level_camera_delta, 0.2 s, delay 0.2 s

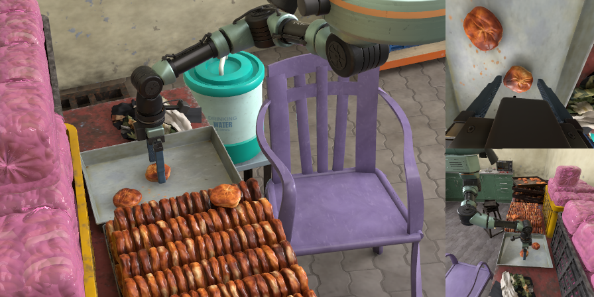R -204 1102 1431, 0 100 0, -31 0 95, 80. Camera 1886, -2 59 81, 100 4 0

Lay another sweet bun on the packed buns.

R501503500500500500476
